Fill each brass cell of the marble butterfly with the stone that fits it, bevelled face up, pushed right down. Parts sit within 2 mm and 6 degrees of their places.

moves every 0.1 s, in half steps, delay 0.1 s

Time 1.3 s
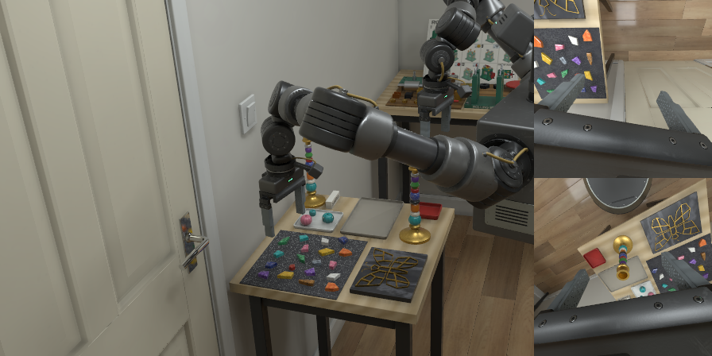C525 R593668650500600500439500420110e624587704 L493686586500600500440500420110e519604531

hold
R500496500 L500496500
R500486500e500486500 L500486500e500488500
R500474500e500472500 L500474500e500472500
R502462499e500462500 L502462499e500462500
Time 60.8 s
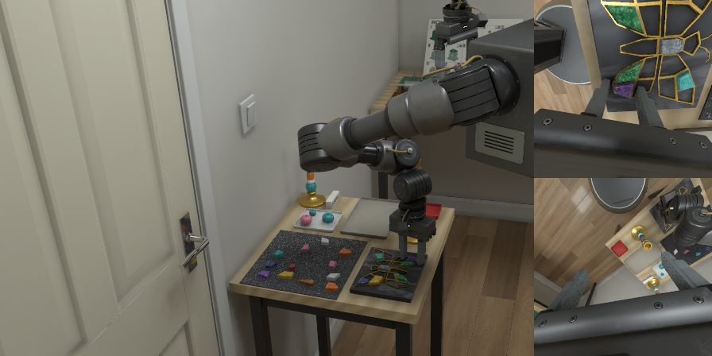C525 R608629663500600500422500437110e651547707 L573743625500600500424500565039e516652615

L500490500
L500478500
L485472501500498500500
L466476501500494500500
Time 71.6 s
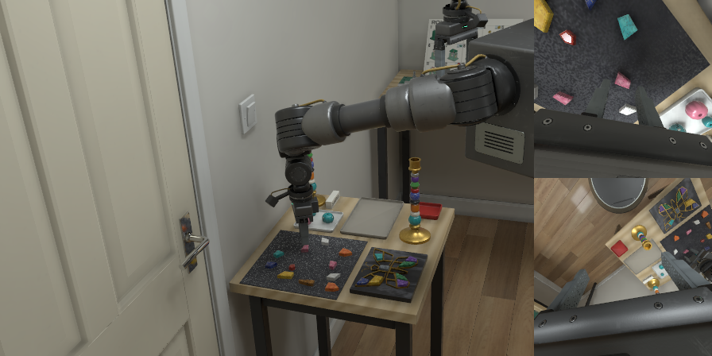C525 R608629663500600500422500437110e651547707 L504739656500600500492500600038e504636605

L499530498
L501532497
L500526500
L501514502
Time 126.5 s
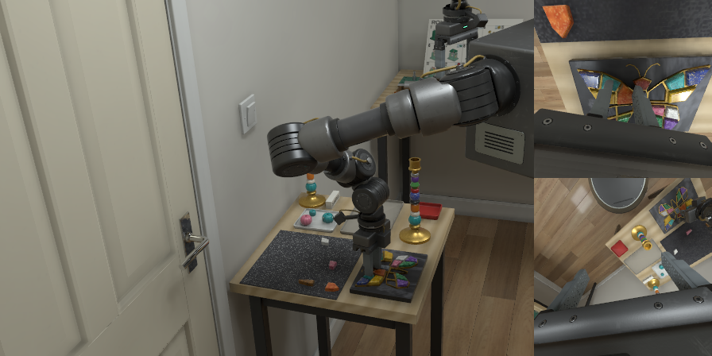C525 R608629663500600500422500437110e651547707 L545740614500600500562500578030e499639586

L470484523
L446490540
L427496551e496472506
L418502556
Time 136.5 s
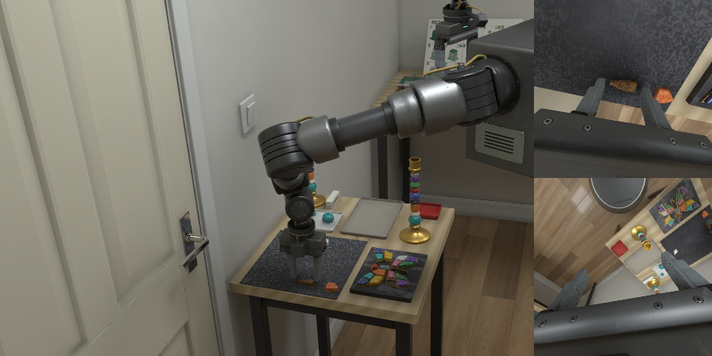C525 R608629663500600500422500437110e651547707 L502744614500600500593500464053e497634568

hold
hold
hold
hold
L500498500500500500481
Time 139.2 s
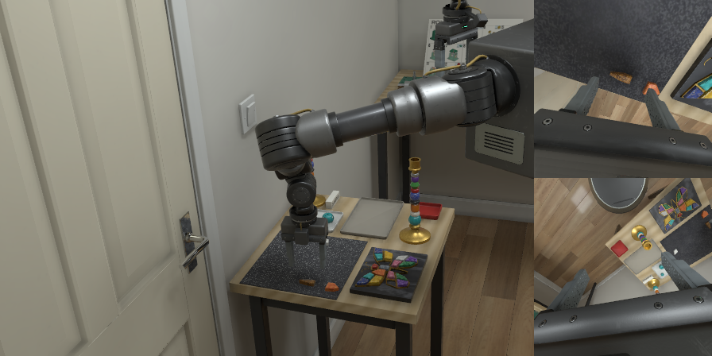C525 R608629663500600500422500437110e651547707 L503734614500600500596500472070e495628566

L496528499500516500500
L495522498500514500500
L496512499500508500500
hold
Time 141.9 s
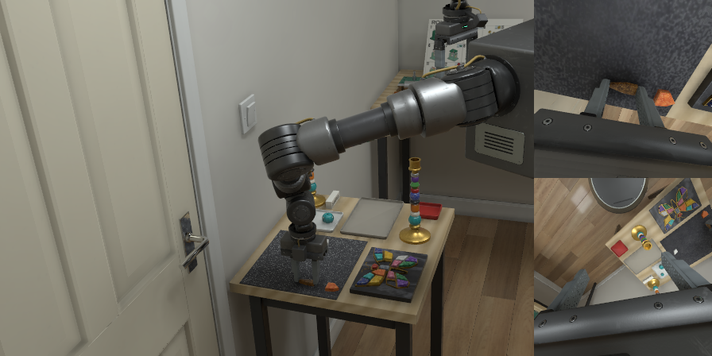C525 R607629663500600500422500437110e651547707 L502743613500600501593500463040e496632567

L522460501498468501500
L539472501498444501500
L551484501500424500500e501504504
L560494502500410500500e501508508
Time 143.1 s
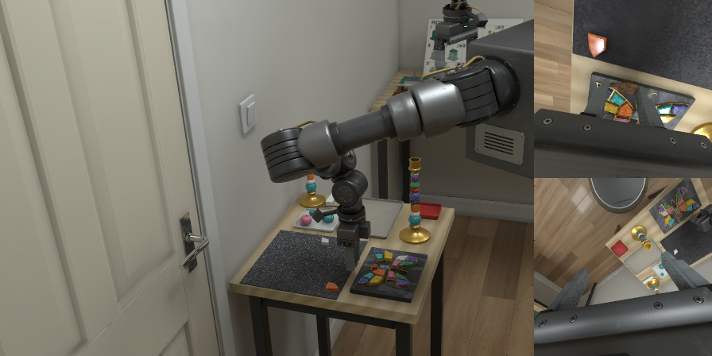C525 R608629663500600500422500437110e652547707 L536735614500600500519500598040e498640575

L566500502500400500500
L566500502500400500500e515520560
L566502500499402498500e518506574
L562504502499406498500e521510571
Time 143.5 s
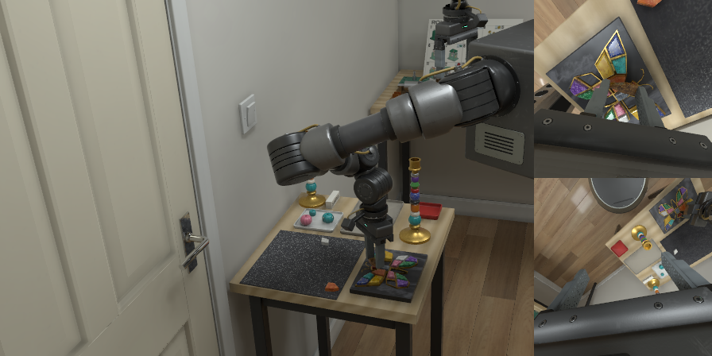C525 R608629662500600500422500437110e651547707 L550735614500600501448499586040e502644588

L556510502500414500500e526524561
L542516500498434501500
L530516500499456498500
L515510499499478498500
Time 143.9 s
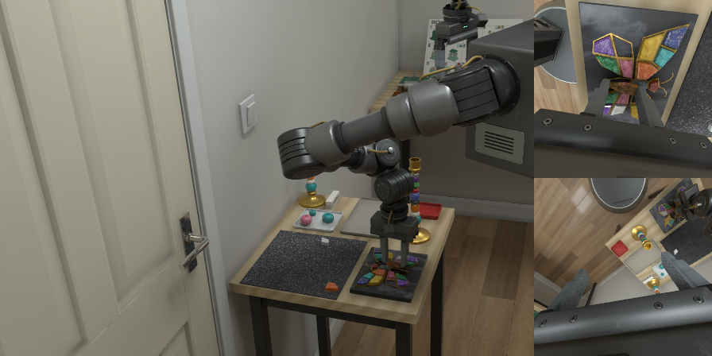C525 R608629663500600500422500438110e651547707 L561738615500600500411500545040e506649597

hold
hold
hold
L500508500
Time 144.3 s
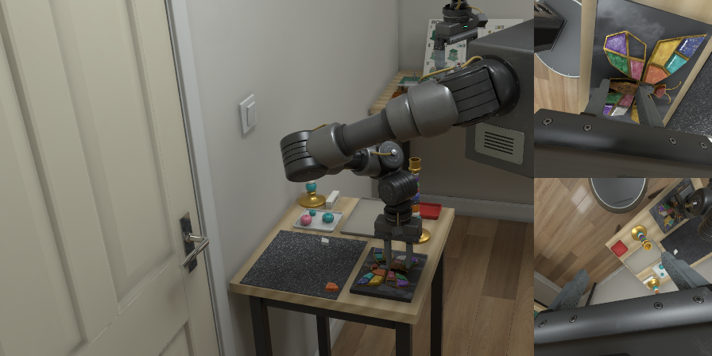C525 R608629663500600500422500437110e651547707 L562738615500600500408501540040e507650598

L500514500501500502500
L500516500
L500512500
hold
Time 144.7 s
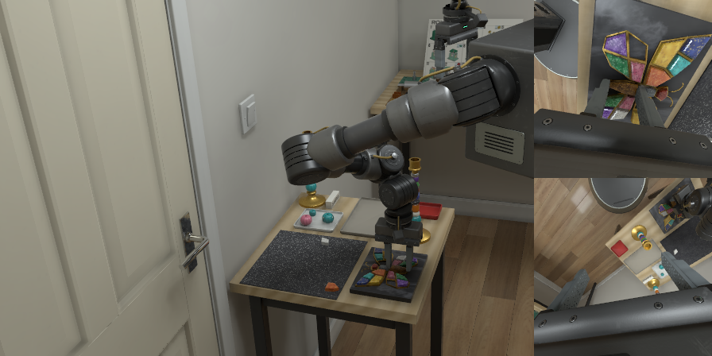C525 R608629663500600500422500437110e651547707 L562741615500600500408500540040e507652597

L500502500
hold
hold
L500500500500500500500
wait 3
L500500500500500500510
L500500500500500500506
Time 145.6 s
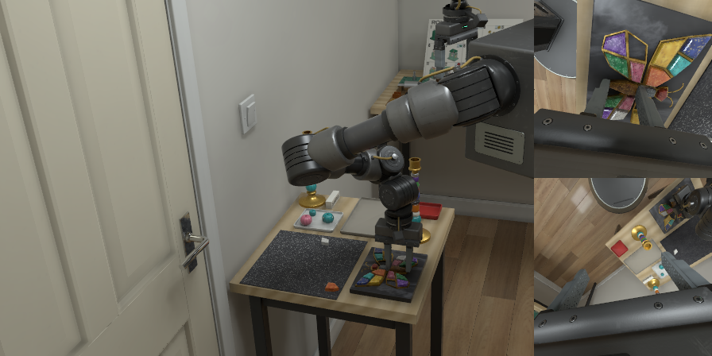C525 R608629663500600500422500437110e651547707 L562741615499600500408499540040e507652597

hold
hold
hold
hold
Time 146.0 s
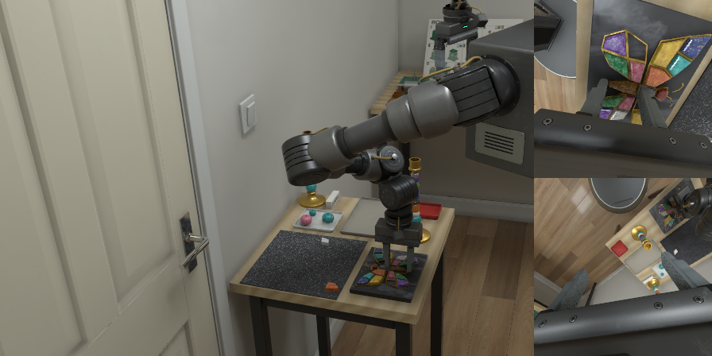C525 R608629663500600500422500437110e651547707 L562741615499600500408499540046e507652597

L500496500
L502490499
L508486497499500498500
L524490490e509492531
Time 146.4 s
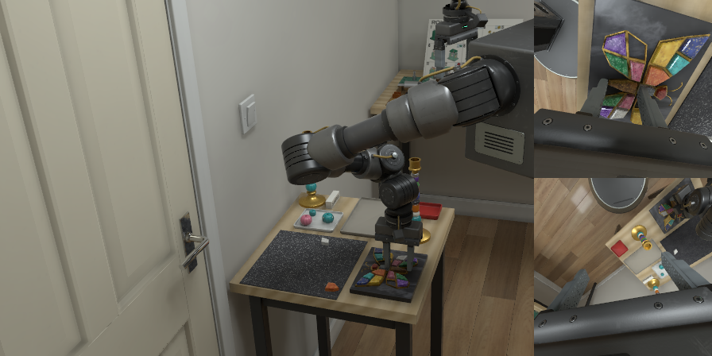C525 R608629663500600500422500437110e651547707 L563740614500600500408500540046e507651598

L533498486e515496543
L526506489e515506531
L513510495
L503512497
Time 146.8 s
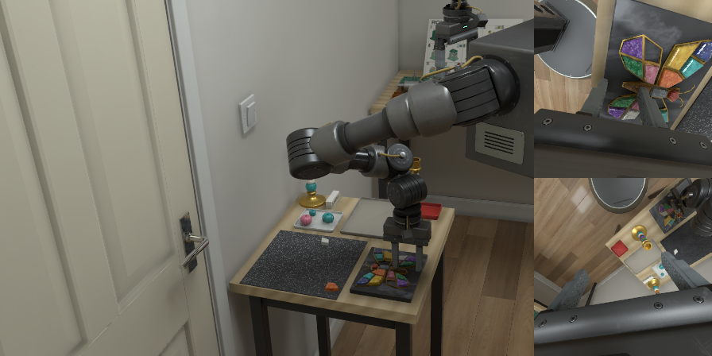C525 R608629663500600500422500437110e652547707 L568740612500600500408500540046e510652604

L499510498
L500506500
hold
hold
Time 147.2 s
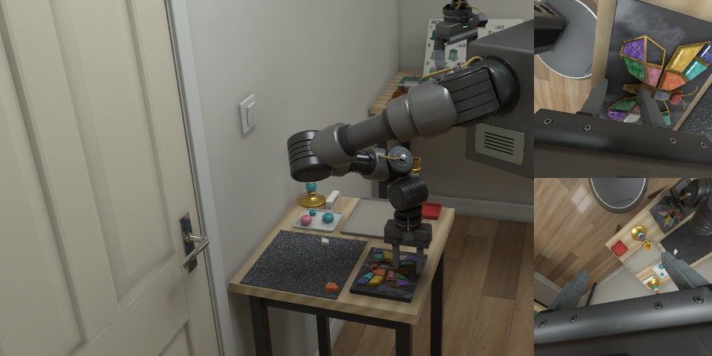C525 R608629662500600500422500437110e652547707 L568741612500600500408500540046e510652603

hold
L500490500500500500487
L499476503
L488474513499498498500
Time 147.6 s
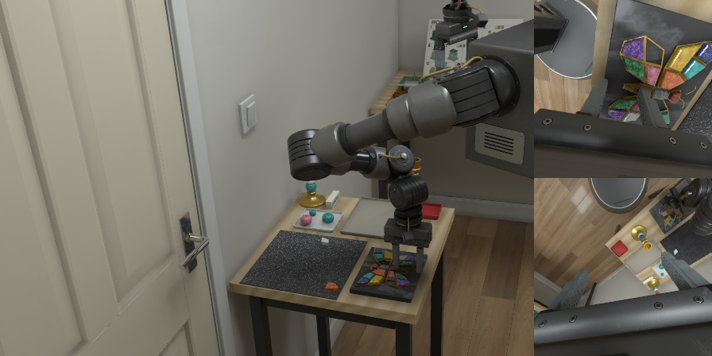C525 R607629663500600500422500437110e652547707 L567739612499600500408499540038e510651605

L472482529499496498500
L451490549500492500500
L435496567500488500500
L424498580500486500500e480460486
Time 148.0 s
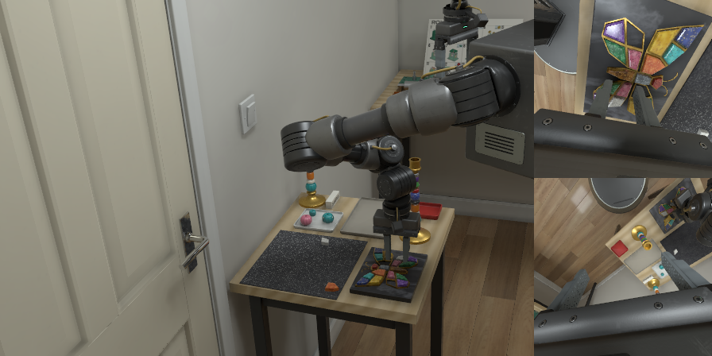C525 R608629662500600500422500437110e652547707 L558737622500600500406500535033e505644601

L417498584500486500500e485462495
L416498587500486500500e490470501
L414498587500486500500e498478511
L416498587503486501500e504480522
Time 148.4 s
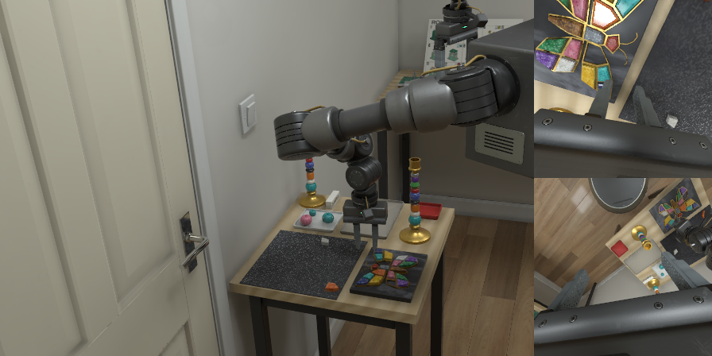C525 R608629663500600500422500437110e651547707 L540736641500600499403500525033e504637602

L416500587503486501500
L421502583501488502500
L430506573500488500500
L446510557500490500500
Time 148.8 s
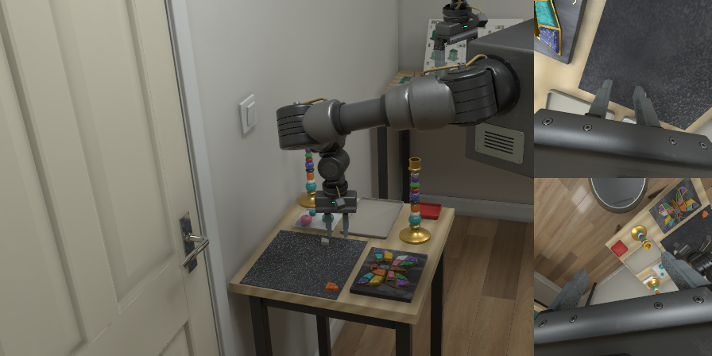C525 R608629663500600500422500437110e651547707 L522737660501600500401501514033e506636609

L466512535501494502500
L483508517
hold
L500500500
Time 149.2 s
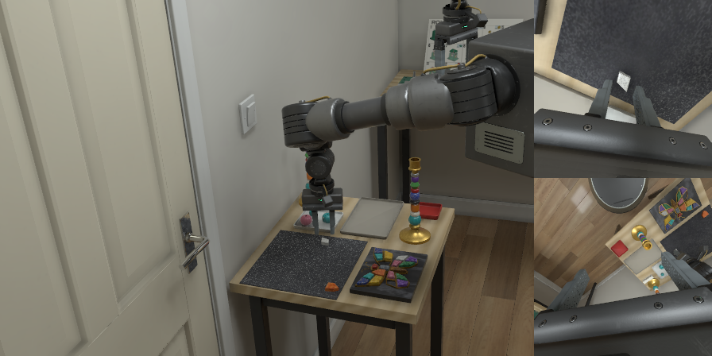C525 R608629663500600500422500437110e651547707 L518738663500600500401500513033e508637613

hold
L500502500
L500514500
L500526500
L502530499
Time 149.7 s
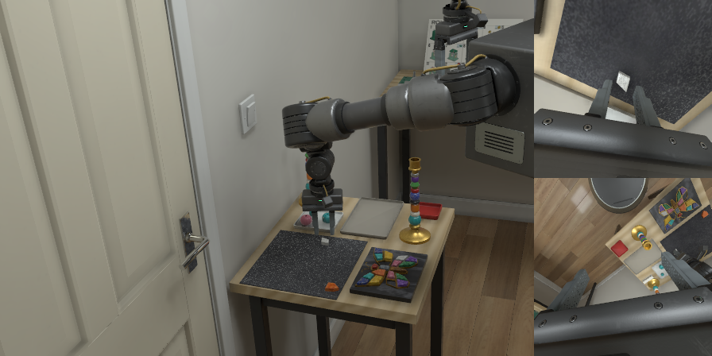C525 R608629663500600500422500437110e651547707 L518741663500600500401500513033e509639613

L499524498
L500514500
hold
hold
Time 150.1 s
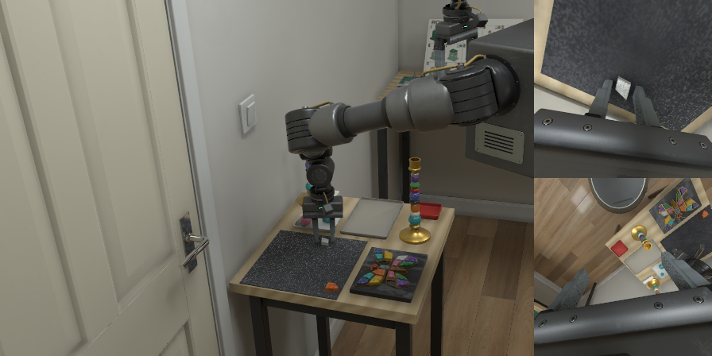C525 R608629663500600500422500437110e651547707 L518745663500600500401500513033e510641613

hold
L500500500500500500480
hold
hold
hold
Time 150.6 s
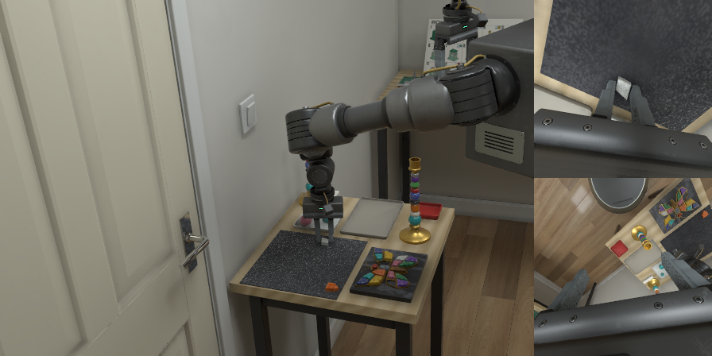C525 R608629663500600500422500437110e651547707 L518745663500600500401500513020e510641613

hold
hold
L500482500
L501466497500504500500
L507458489500516500500e483466487
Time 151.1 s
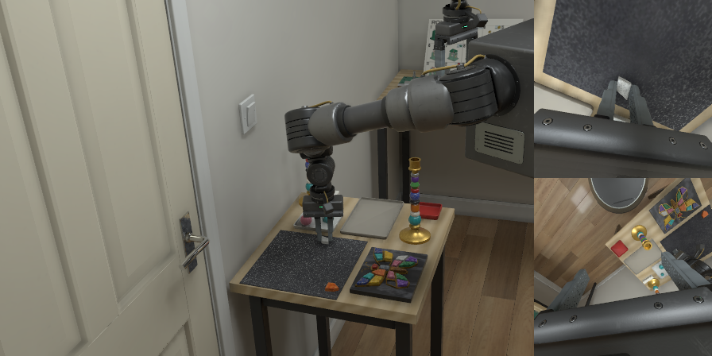C525 R608629663500600500422500437110e651547707 L519740663500600500401500515020e509639613

L515462478499532498500e481466483
L523472462499556498500e479466478
L530486447500576500500
L538494438500590500500
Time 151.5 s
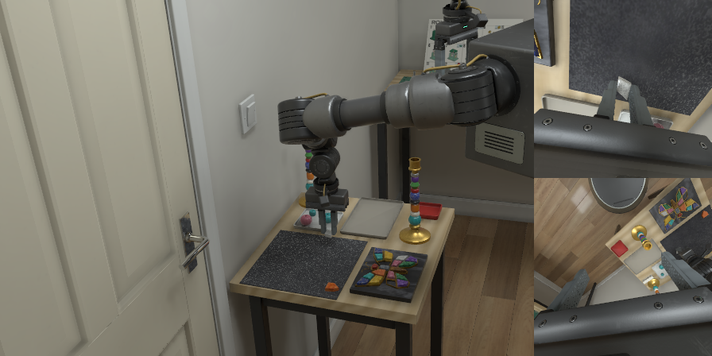C525 R608629663500600500422500437110e651547707 L523736655500600500413500550020e505632608

L540496433500598500500
L540498433500598500500e488484477
L541498435499598498500e488482479
L541498435497598499500
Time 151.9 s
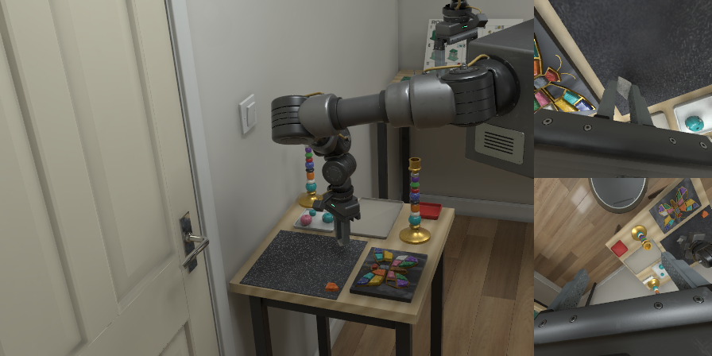C525 R608629663500600500422500437110e651547707 L531735641500600501469499595020e502629602

L542500432498600501500
L541500430500600500500e492508471
L540500433500600500500e493518467
L542502432500600500500
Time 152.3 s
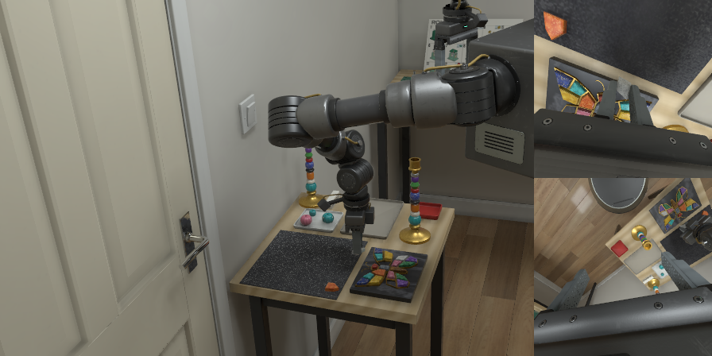C525 R608629663500600500422500437110e651547707 L540735627500600500541500591020e500630596

L542500432500600500500e496528463
L540500433499600498500e498528463
L538502434500598500500
L537506436500594500500
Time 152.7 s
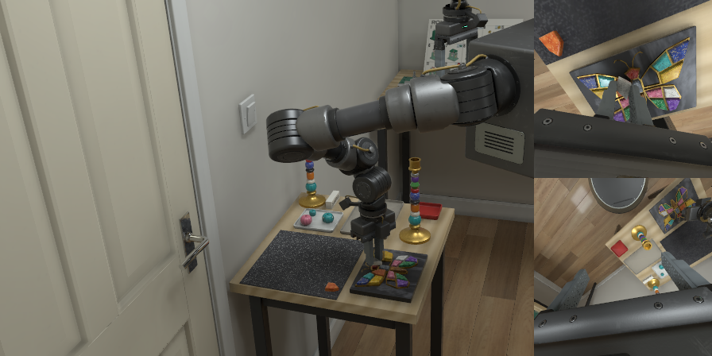C525 R608629663500600500422500437110e651547707 L549735612500600500592500540020e499635590

L535510443500584500500e506540470
L528514458500564500500e506542470
L517518471500544500500
L508512487500522500500
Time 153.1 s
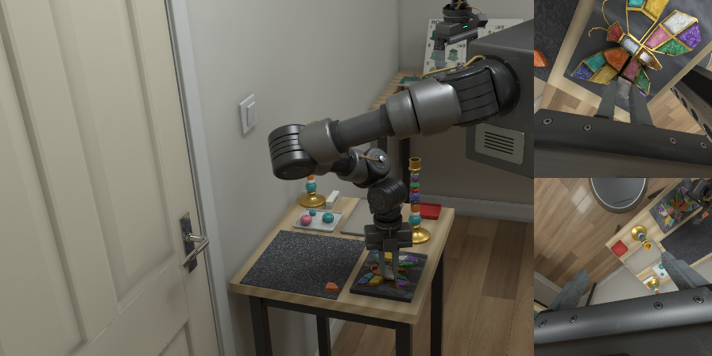C525 R608629662500600500422500437110e652547707 L555738602500600500599500490020e500643584

L503504497
hold
hold
L500506500
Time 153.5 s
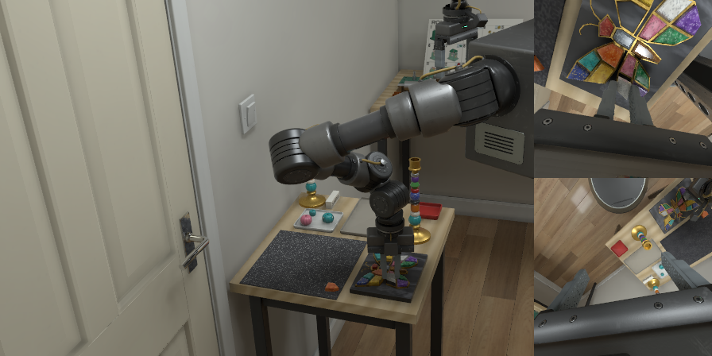C525 R608629663500600500422500438110e652547707 L555738602500600500599500488020e501643584

L500514500
L500514500
L501512502
hold
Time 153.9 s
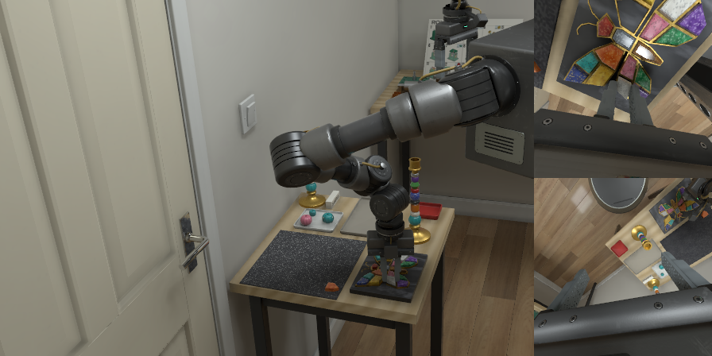C525 R608629663500600500422500437110e651547707 L555741602500600500599500489020e501645583

L502502499
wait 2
L500502500500500500510
L500502500500500500506
hold
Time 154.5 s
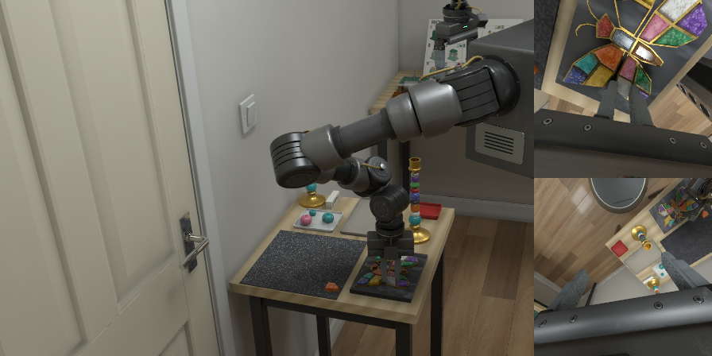C525 R608629663500600500422500437110e651547707 L555741602500600500599500488026e501645583

hold
L502500499
L502492499
L497484499
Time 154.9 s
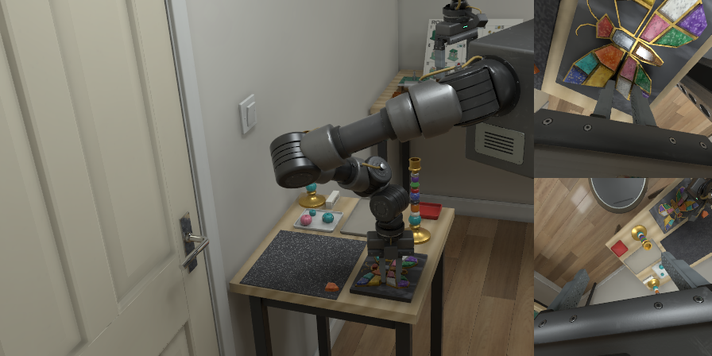C525 R608629663500600500422500437110e651547707 L555741602500600500599500489026e501645583

L485486501
L475496502
L478504504
L488510502
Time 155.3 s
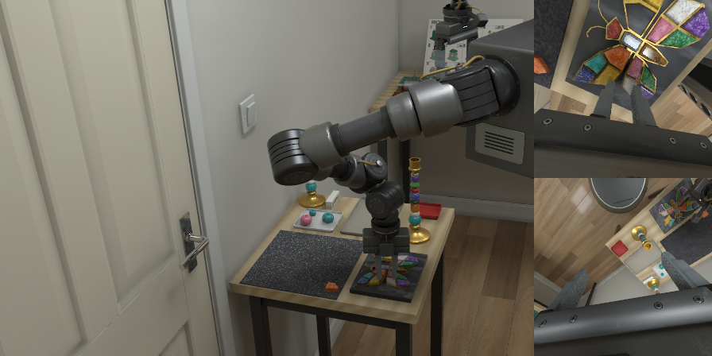C525 R608629663500600500422500437110e652547707 L551739603500600500599500488026e500642580

L497512499
L500512500
hold
hold
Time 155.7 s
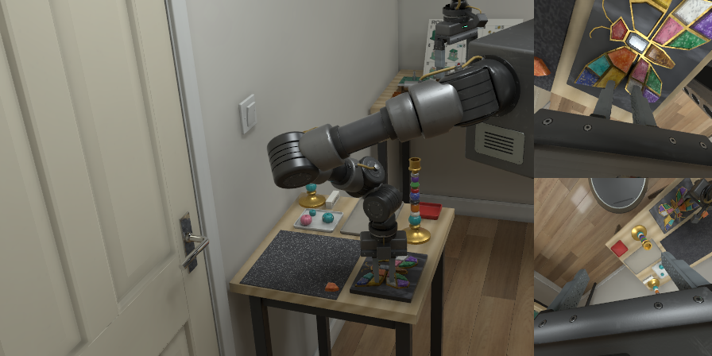C525 R608629663500600500422500437110e651547707 L551741603500600500599500488026e500643579

hold
hold
L500490500500500500520
L497476499
L481474500500504500500
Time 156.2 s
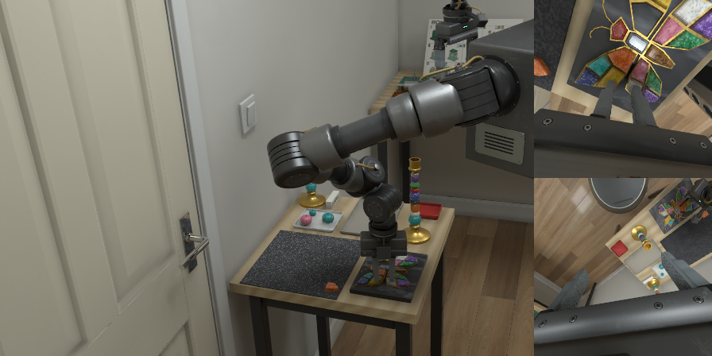C525 R608629663500600500422500437110e651547707 L551740603500600500599500488034e499642579

L459482504500510500500
L430490506500518500500
L405496508500524500500
L395502509500526500500e492462446
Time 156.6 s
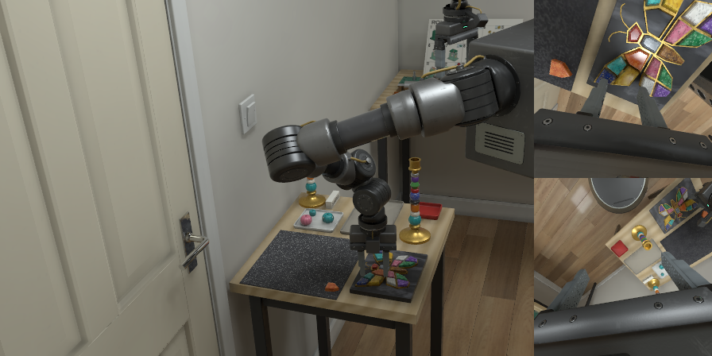C525 R608629663500600500422500437110e652547707 L537736604500600500597500477046e497635569

L398506510500524500500e494468460
L422508508500520500500e498482475
L447510506500514500500e499494485
L473506503e500500494
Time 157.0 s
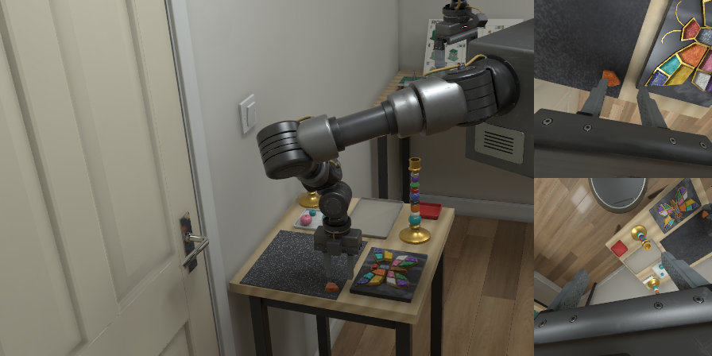C525 R607629663500600500422500438110e651547707 L521738605500600500593499463046e496630563

Le499498498
hold
hold
hold
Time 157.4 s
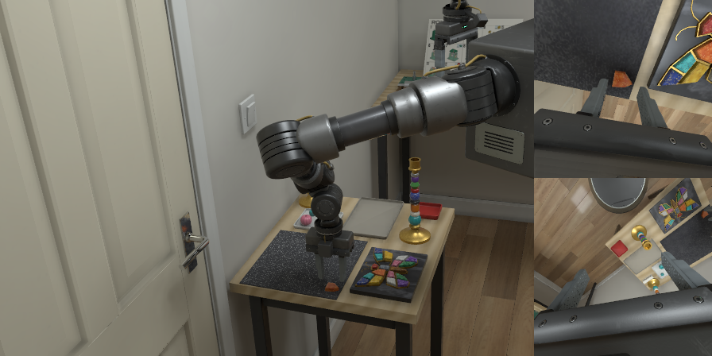C525 R608629663500600500422500437110e651547707 L519738605500600500593500462046e496630563

hold
L500516500
L500528500
L501530502
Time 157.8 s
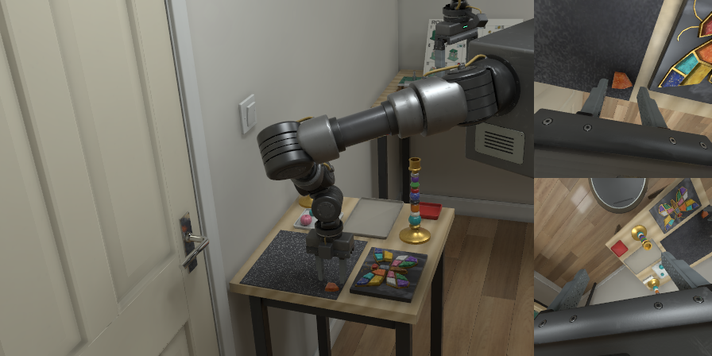C525 R608629663500600500422500437110e651547707 L519742606500600500593500462046e496632564

L500524500
L500514500
hold
hold
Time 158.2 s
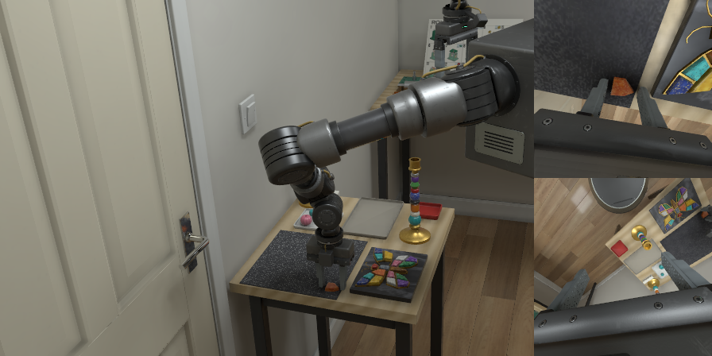C525 R608629663500600500422500437110e651547707 L519745606500600500593500462046e497634565

hold
L500498500500502500480
hold
hold
hold
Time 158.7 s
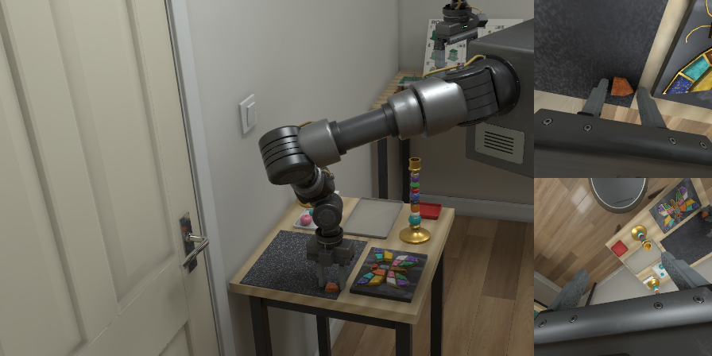C525 R608629663500600500422500437110e651547707 L518745606500600500592500461032e497634564

hold
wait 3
L500484500
L503466501501498502500
L506458504501486502500
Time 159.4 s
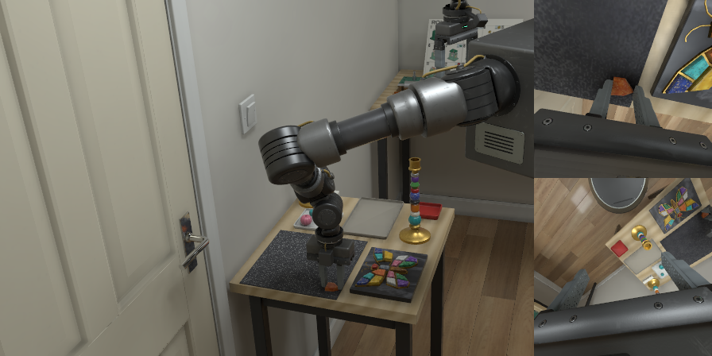C525 R607629663500600500422500437110e651547707 L518743606500600500592500462032e496632563

L513462506500468500500
L523474511499444498500
L532484518500424500500e499502526
L537494521500412500500e499506534
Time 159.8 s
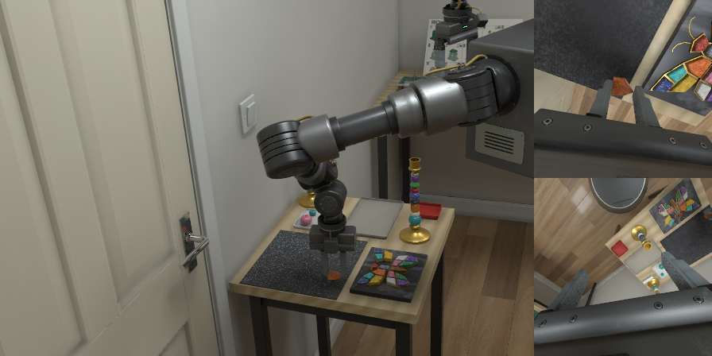C525 R608629662500600500422500437110e651547707 L522736607500600500600500492032e496631565

L537496521500406500500
L540498522500402500500
L540500522500404500500
L541500521500402500500
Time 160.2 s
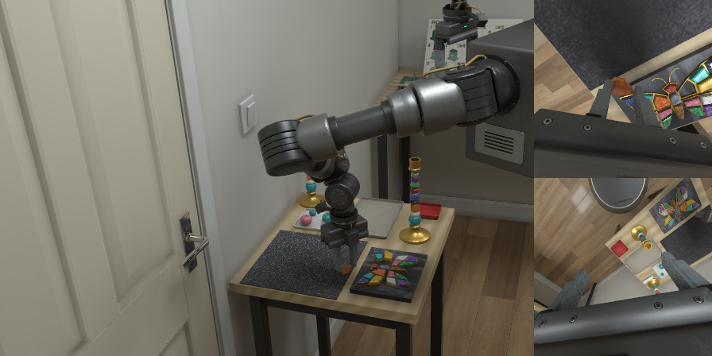C525 R608629663500600500422500438110e651547707 L530735612500600500582500557032e497634573

L540500522500402500500e507516544
L540500522500402500500e507514544
L540498522500402500500e509516544
L540500522500402500500e509516544
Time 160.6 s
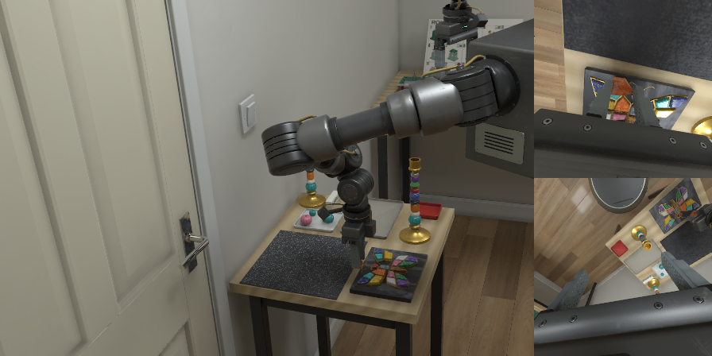C525 R608629663500600500422500437110e651547707 L539735617500600500524500597032e498638582

L540500522500402500500e511516545
L540500522500402500500e511516545
L540500522500402500500e515520543
L539506520499408498500e516520541
